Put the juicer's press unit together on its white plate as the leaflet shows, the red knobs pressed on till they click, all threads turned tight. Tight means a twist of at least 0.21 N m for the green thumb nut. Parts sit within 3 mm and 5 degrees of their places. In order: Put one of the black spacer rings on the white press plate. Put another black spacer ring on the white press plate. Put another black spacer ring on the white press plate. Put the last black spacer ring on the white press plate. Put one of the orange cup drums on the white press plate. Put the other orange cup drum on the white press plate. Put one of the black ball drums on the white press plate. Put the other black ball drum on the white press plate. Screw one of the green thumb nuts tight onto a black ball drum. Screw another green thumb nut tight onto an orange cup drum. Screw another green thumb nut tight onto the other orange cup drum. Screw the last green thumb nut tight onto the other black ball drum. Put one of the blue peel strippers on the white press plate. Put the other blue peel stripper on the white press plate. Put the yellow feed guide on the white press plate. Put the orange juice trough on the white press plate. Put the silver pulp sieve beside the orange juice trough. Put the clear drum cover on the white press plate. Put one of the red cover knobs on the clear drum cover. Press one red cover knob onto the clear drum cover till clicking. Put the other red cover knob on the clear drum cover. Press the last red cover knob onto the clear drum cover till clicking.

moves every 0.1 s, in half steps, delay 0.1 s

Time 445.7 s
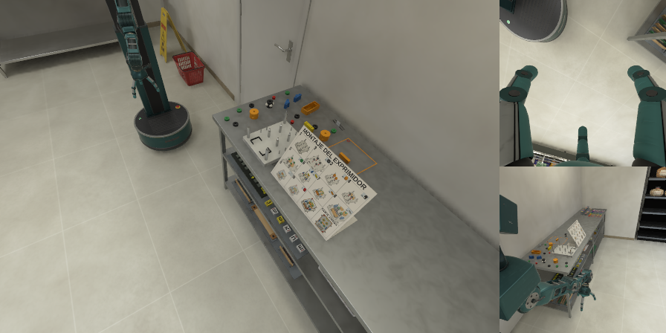C552 R339737587500600500550500413148t500416653i573542653m427542653e328655630

hold
R514508501498488491500t500506500i495497500m505497500
R535520503494470481500t500512500i490494500m510494500
R557530513489448470500t500511500i490494500m510494500
R572532526486426461500t500509500i491495500m509495500
R573528542485412460500t500506500i491495500m509495500
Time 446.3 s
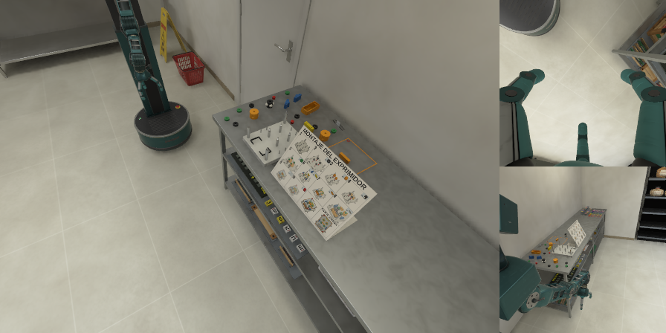C552 R348741588517599497571486431128t500427653i563536653m437536653e328661635

R564518555482406462500t500505500i491495500m509495500
R550508570482404468500t500505500i491495500m509495500
R534500580481402474500t500507500i491495500m509495500
R516492586480400481500t500508500i491495500m510495500
R500486592476398489500t500508500i490494500m510494500
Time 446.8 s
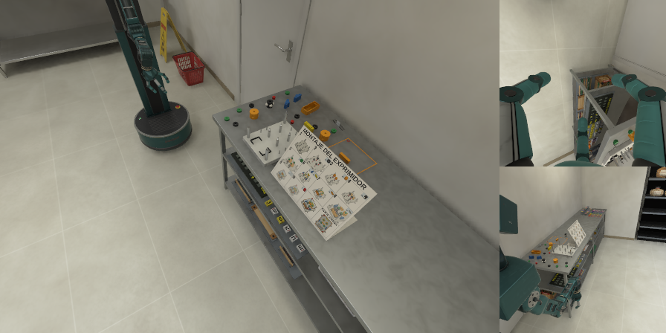C552 R362744606542590511590457510102t500437653i550529653m450529653e325680658

R484480593475400496500t500508500i490494500m510494500
R470472589472400501500t500508500i490494500m510494500
R454464583470402508500t500508500i490494500m510494500
R440454576467404514500t500508500i489494500m511494500
R435446565465410518500t500511500i495497500m505497500
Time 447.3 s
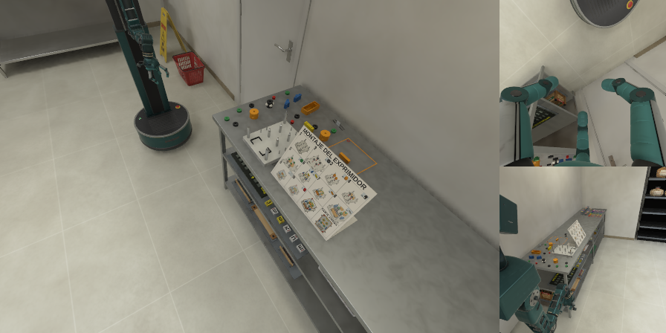C552 R354737629525595520544470585071t500450653i535520653m465520653e313690684

R434442552465418521500t500512500i495497500m505497500
R443446538469434520500t500513500i497498500
R455454525477452516500t500502499i495497499m505497499
R474470513485472511500t500505498i491495497m509495497
Rt500502499i498499499m502499499
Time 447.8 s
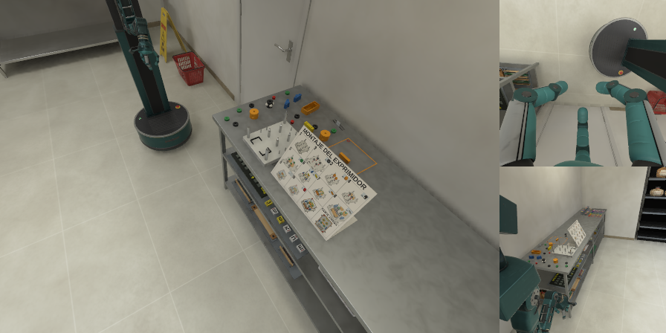C552 R339724640501600501488499599050t500463652i528516652m472516652e299691704

Rt500507499i495497499m504497499
R500502497t500500501i504502501m496502501
Rt500501501i504502501m496502501
B500500505
B500500517
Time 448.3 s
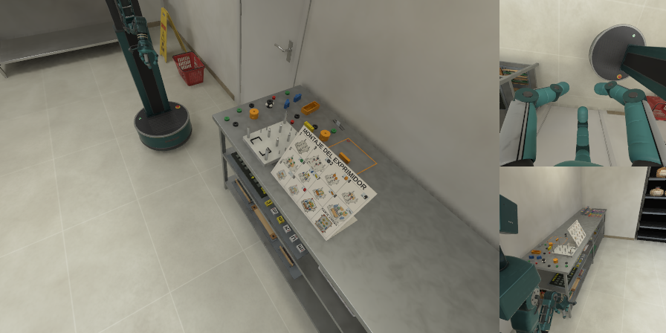C552 R338723640500600500486500599046t500467652i527515652m473515652e298691706

B500500534
B500500550
R503500500 B500500561
B500500569
R501498502 B500500572
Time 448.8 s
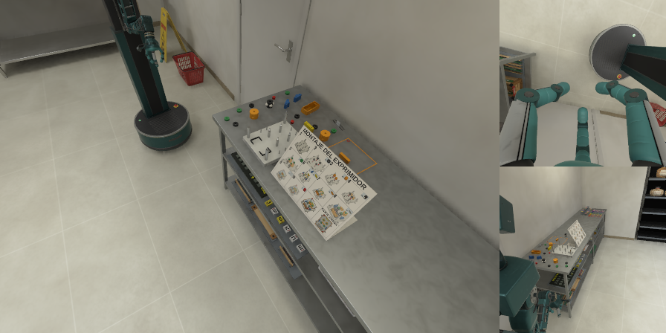C552 R350723648500600500471500596048t500468652i528516652m472516652e300691706

B500500570
B500500564
B500500554
B500500540
B500500524
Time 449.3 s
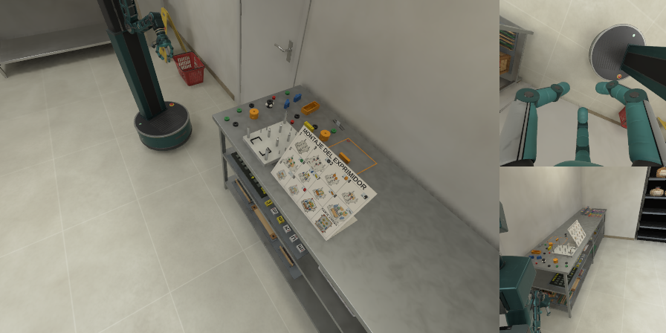C552 R363723662500600500450500586048t500468652i528516652m472516652e301691707

B502500510
R497500499 B508500507
B517500515
R503502497 B528501528
B538501539
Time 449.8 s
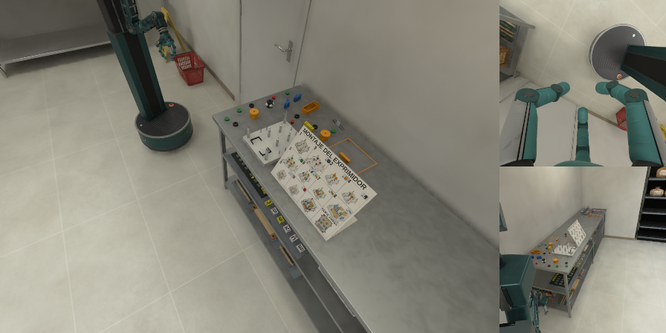C552 R369723664501600500445500583048t500468652i528516652m472516652e304691706

B547502546
B554503554
B561503560
R502500502 B565504564
B568504567
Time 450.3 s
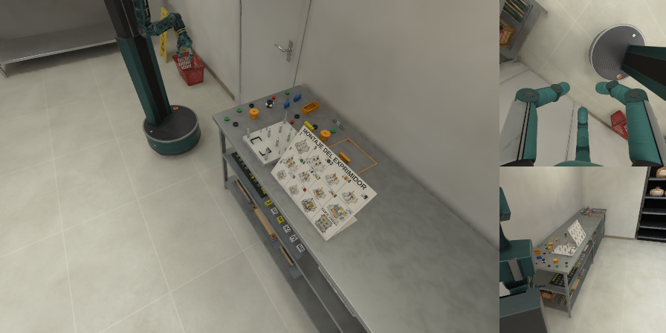C552 R401723664500600500430500571048t500468652i528516652m472516652e327691694

B570505570
B570504568
B568504566
B564504562
B559504559
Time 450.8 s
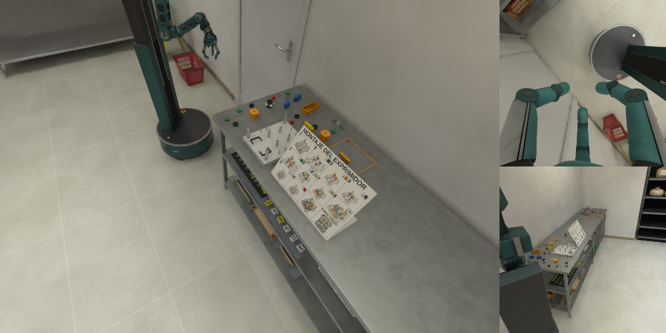C552 R443723674500600500414500552048t500468652i528516652m472516652e363691685

B552503551
B544502542
B535502534
B526501525
B516501514
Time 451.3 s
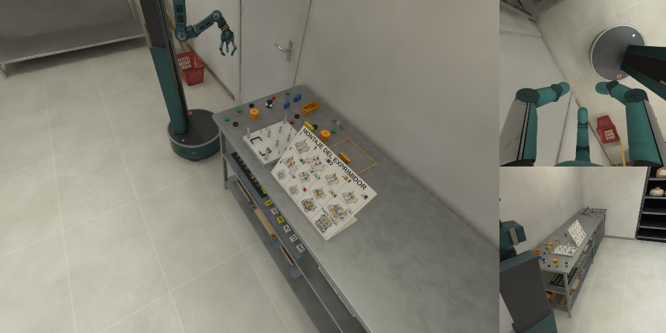C552 R468723687499600500407499536048t500468652i528516652m472516652e390691684

R494498498 B507501504
B507501495
B515501485
B526500473
B537499461
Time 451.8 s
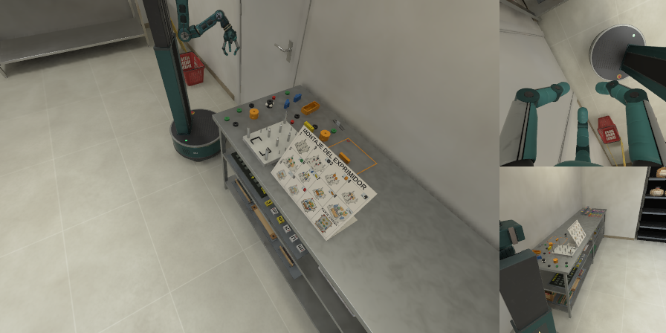C552 R473723686501600500407500537048t500468652i528516652m472516652e396691685

B546499451
B554498444
R503502497 B560497436
B565496431
B568495428
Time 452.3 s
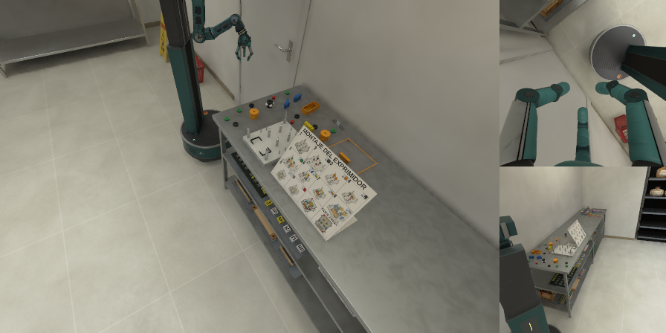C552 R500723669500600500416500553048t500468652i528516652m472516652e421691681

B570495427
B570495428
B569495431
B566495433
R496498498 B561495439
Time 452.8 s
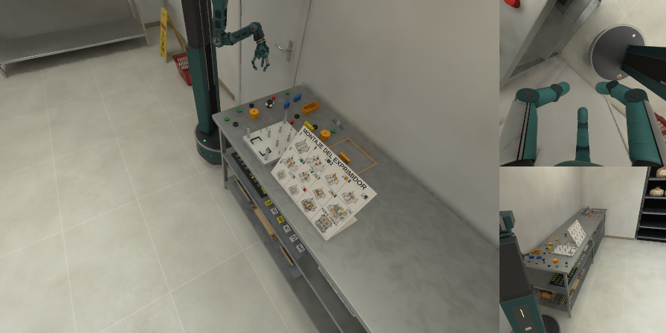C552 R528723637500600500432500573048t500468652i528516652m472516652e455691670

B554496447
B547497456
B538497465
B529498473
R497498503 B519498485
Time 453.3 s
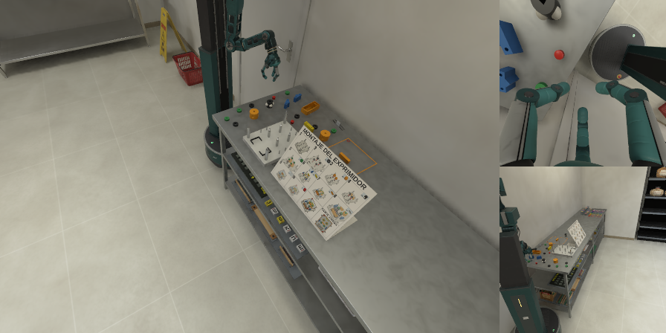C552 R542723610500600501446499584048t500468652i528516652m472516652e477691655

R497498505 B508499494
B501499492
B499499478
R496498501 B500499459
B500499444
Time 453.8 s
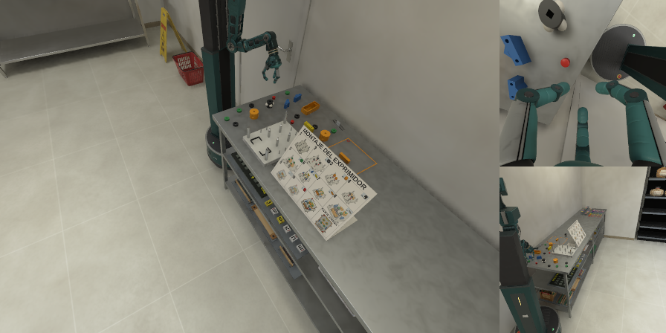C552 R542723606500600500451500587048t500468652i528516652m472516652e481691652

R500502496 B500499435
B500499430
B500499428
R498498501 B500499431
B500499439
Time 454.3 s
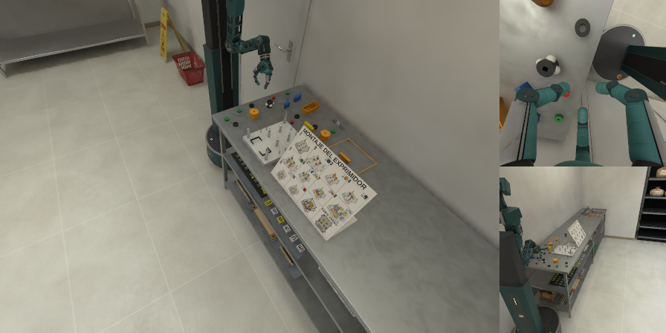C552 R527723591500600500473500596048t500468652i528516652m472516652e479691651

B500499451
B499499467
B499498484
R501500501 B506498496
R501500504 B518498500
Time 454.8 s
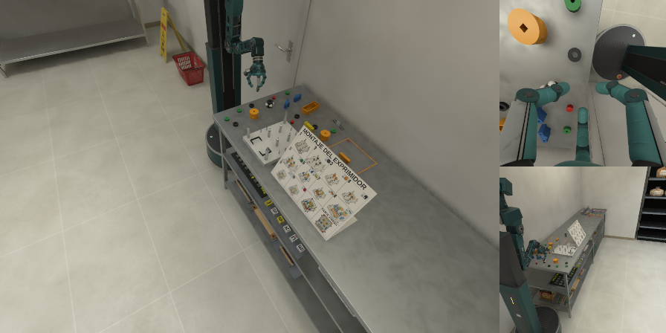C552 R518723584500600500486500599048t500468652i528516652m472516652e478691650

B528499505
B529499511
B519499512
hold
hold
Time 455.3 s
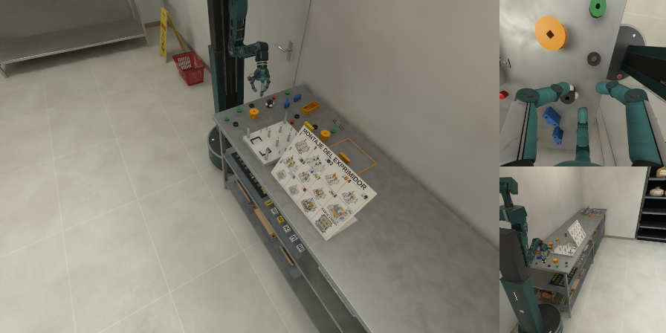C552 R525724572500600501486499599048t500468652i528516652m472516652e484691640

R492492515
hold
hold
hold
hold
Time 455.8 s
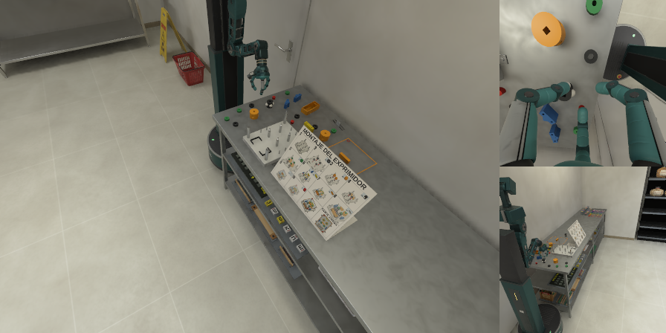C552 R524723575500600500486500599048t500468652i528516652m472516652e484691640

hold
hold
hold
B500500500 E497504
E484524
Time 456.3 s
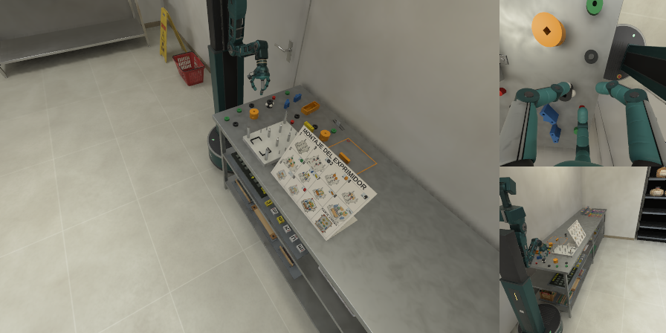C552 R523723575500600500486500599048t500468652i528516652m472516652e484691640

E464554
E445585
E435600
E438594
E455568
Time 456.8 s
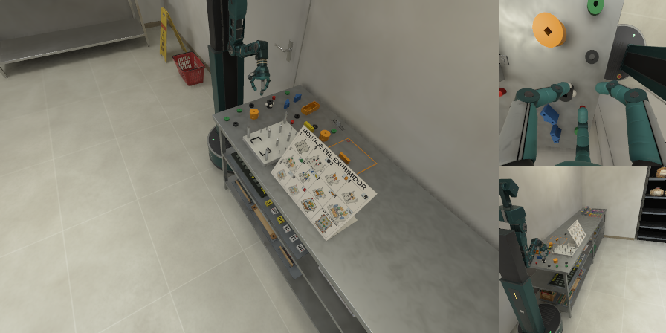C552 R524723575500600500486500599048t500468652i528516652m472516652e484691640

hold
hold
hold
hold
hold
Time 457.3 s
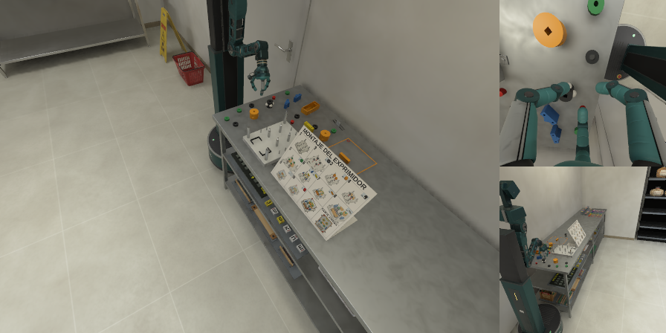C552 R524723575500600500486500599048t500468652i528516652m472516652e484691640

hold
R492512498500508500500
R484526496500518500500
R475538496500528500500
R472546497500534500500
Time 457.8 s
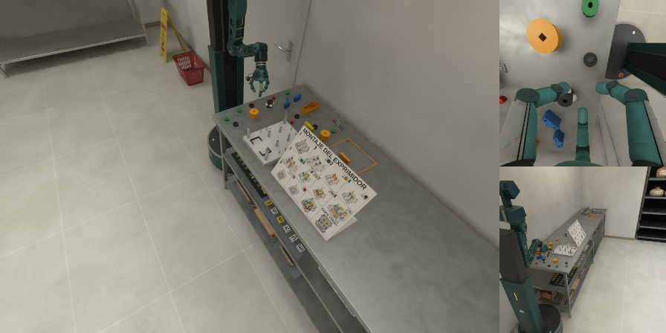C552 R522727574500600500494500600048t500468652i528516652m472516652e483691641

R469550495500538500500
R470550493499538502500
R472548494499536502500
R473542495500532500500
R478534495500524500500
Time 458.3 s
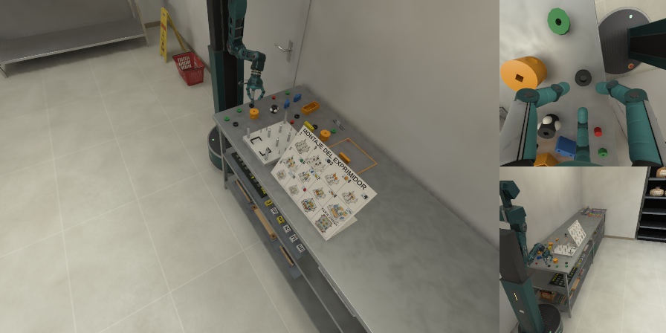C552 R514739573500600500527500596048t500468652i528516652m472516652e482690644

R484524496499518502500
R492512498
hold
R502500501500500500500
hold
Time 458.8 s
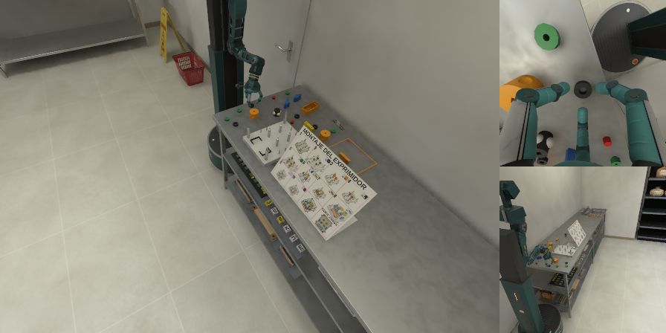C552 R511744572500600500538500593048t500468652i528516652m472516652e483690644

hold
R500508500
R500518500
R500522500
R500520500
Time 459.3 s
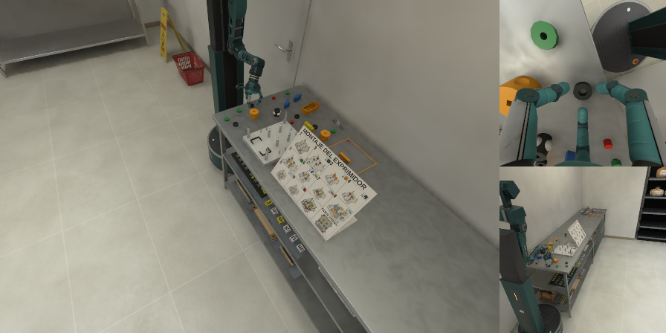C552 R511746572500600500538500593048t500468652i528516652m472516652e483690644

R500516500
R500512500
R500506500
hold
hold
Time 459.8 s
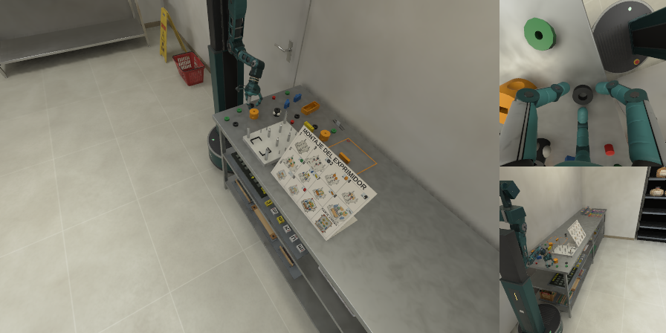C552 R511749572500600500538500593048t500468652i528516652m472516652e483690644

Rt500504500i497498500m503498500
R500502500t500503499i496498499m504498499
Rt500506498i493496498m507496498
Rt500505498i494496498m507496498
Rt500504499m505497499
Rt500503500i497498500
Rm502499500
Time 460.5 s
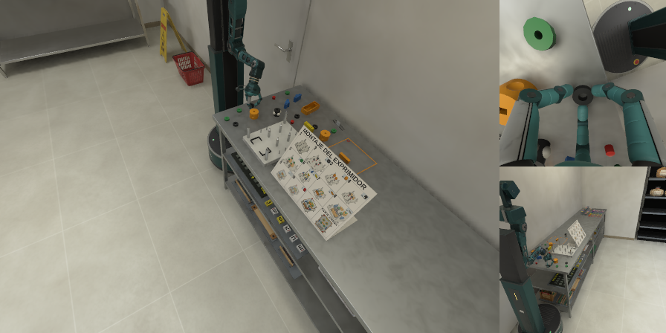C552 R511749572500600500538500593032t500474651i521512650m480512650e482690644

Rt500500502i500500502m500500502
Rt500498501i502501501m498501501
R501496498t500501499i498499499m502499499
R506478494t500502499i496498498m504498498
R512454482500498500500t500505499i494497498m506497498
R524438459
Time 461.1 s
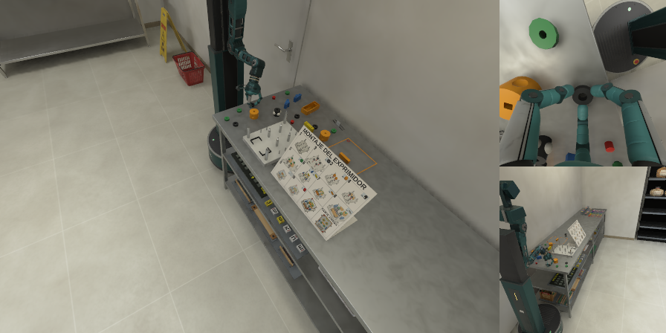C552 R512746571500600500537500593030t500476651i520512651m481511651e483690644

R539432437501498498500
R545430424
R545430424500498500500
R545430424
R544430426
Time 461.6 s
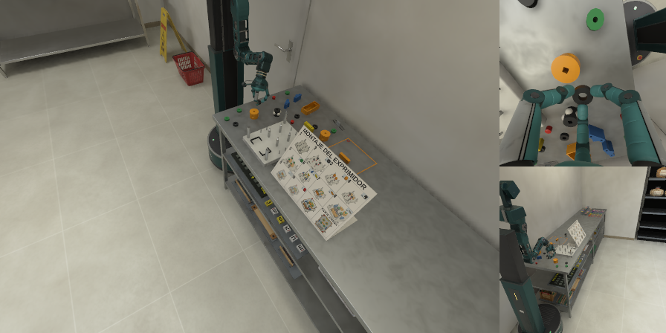C552 R522728554500600500536500593029t500476652i520511651m481511651e494691626

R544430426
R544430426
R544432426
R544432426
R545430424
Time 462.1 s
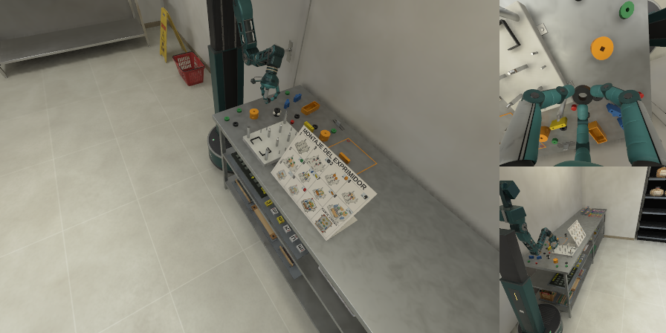C552 R534710535500600500536500593029t500476652i520511651m481511651e508685603

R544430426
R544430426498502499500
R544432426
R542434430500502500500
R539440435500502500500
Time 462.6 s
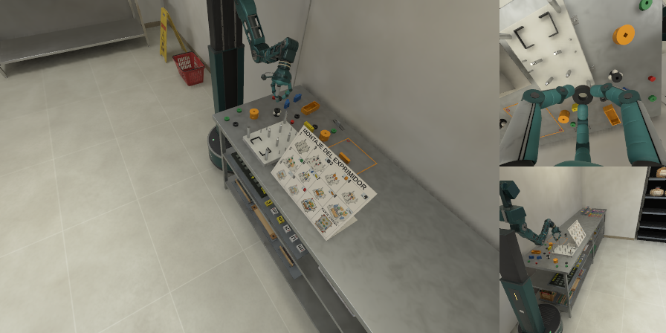C552 R545692515500600500537500593029t500476652i520511651m481511651e521669582

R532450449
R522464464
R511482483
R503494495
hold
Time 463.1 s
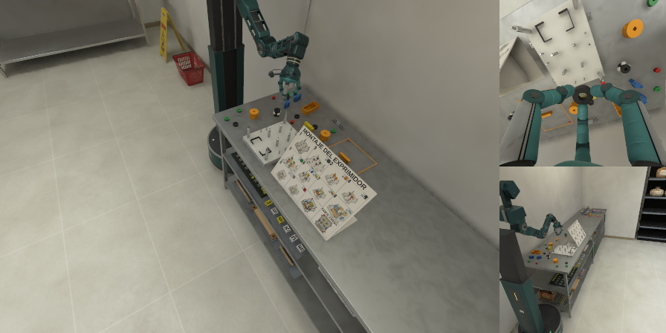C552 R552682505500600501537499593029t500476652i520511651m481511651e528655571

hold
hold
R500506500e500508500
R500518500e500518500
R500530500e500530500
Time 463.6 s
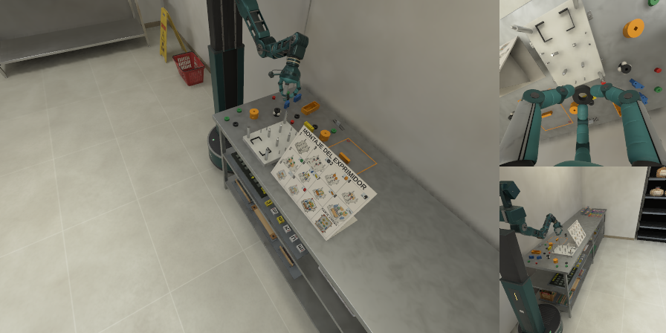C552 R551683505500600500537500593029t500476652i520511651m481511651e527655571

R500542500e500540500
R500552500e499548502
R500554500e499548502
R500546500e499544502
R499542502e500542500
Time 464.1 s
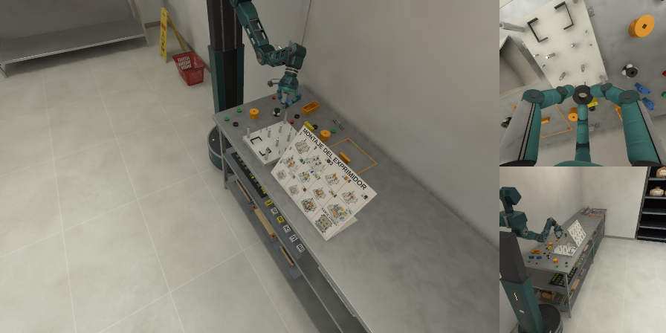C552 R552695505500600500537500593029t500476652i520511651m481511651e527666572

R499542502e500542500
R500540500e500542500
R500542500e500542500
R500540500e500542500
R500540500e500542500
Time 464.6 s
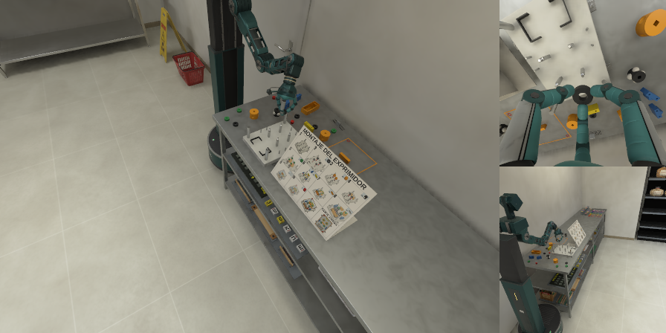C552 R551706505500600500537500593029t500476652i520511651m481511651e527677572

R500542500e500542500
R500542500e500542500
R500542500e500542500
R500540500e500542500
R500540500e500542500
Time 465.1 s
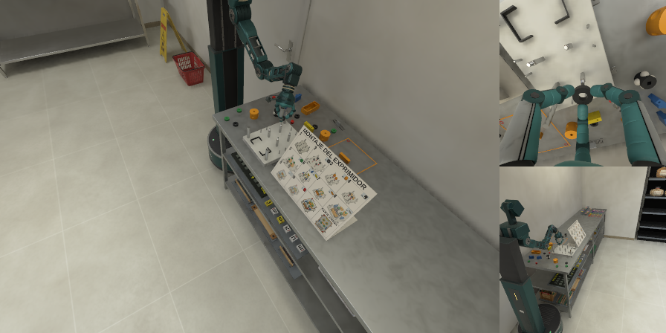C552 R551717505500600500537500593029t500476652i520511651m481511651e527688572

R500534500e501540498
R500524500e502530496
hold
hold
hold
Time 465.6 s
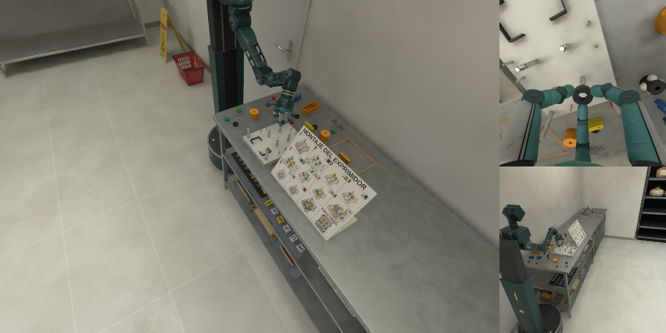C552 R551724505500600500537500593029t500476652i520511651m481511651e527697571

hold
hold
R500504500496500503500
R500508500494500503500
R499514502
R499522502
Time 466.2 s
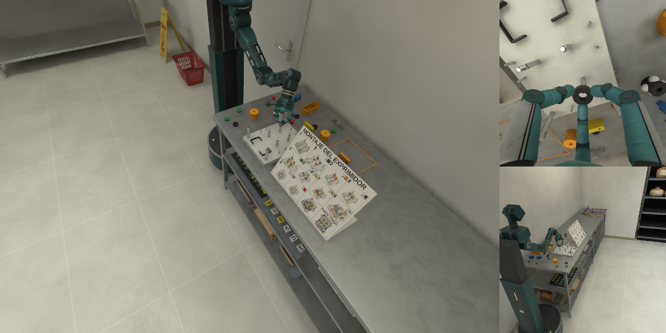C552 R551724505499600498537502593029t500476652i520511651m481511651e528697572

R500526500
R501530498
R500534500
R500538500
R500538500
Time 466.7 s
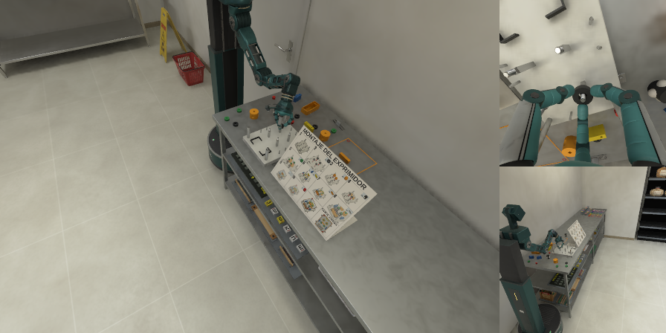C552 R551731505499600497537503593029t500476652i520511651m481511651e527700574

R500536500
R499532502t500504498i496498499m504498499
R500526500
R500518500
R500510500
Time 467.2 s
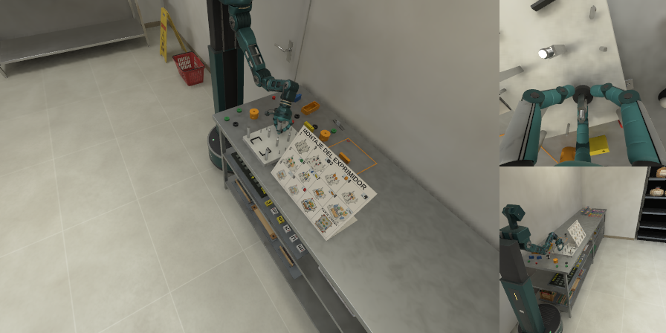C552 R551740505499600498537503593029t500477651i520511651m481511651e525703576

hold
hold
Rt500503499i497499499m503499499
Rt500501500i499500500m501500500
Rt500499500i501500500m499500500
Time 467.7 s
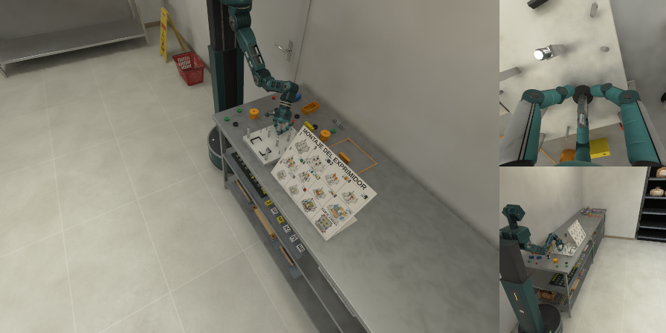C552 R551741505499600497537503593029t500476651i520511651m481511651e525703576

Rt500499500i501501500m499501500
Rt500498500i502501500m498501500
R500496500t500501500i500500499m501500500
R502474501t500497500i503502500m498501500
R504446505t500495500i506503500m494503500
R510420515t500494500i506503501
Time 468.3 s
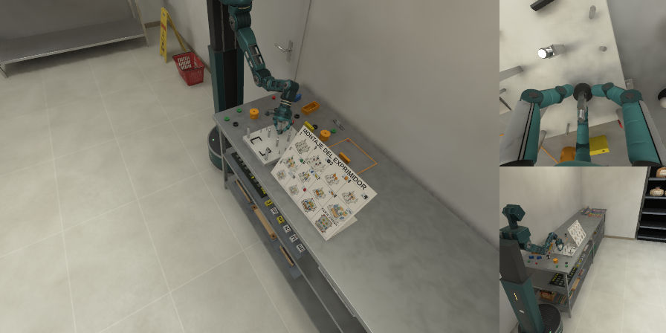C552 R551738505499600497537503593034t500474652i522513651m479512652e525703576

R520406527t500496501m494503501
R534412548502502501500t500498501i502501501
R547432564
R556468578503502499500t500499500
R559500580
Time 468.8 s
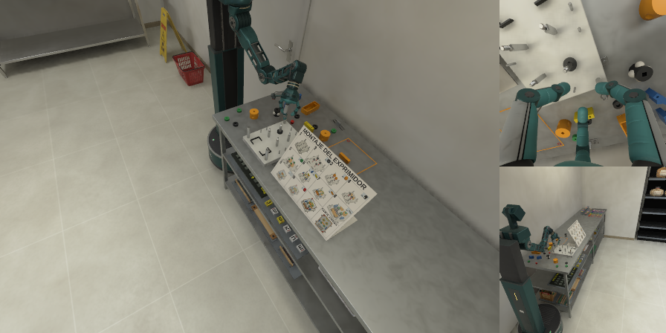C552 R560718517499600497538503592046t500468652i527516652m473516652e533698576

R555536575i501500500
R551560570503500499500
R548574567
R549574565
R546572563
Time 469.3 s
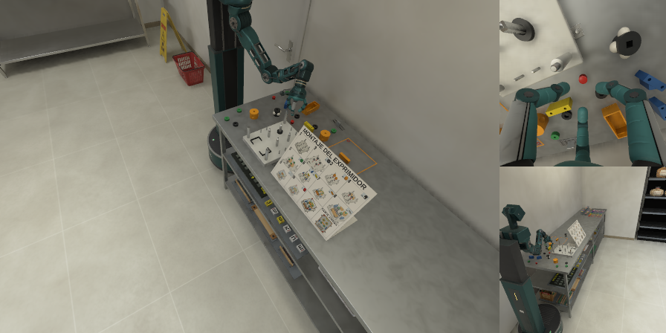C552 R574730536500600499539501592047t500468652i528516652m472516652e538705589

R543566559503498499500
R534552548
R523536533
R511518517
R504506505
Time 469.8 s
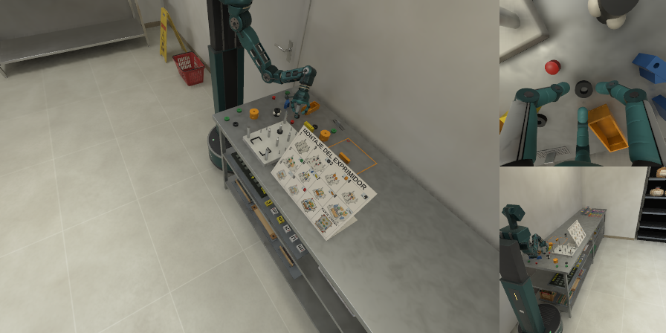C552 R583744548500600500538500593048t500468652i528516652m472516652e539710599

hold
hold
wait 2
R498508499
R498516499t500502500i498499500m502499500
R498520499i497499499m503499499
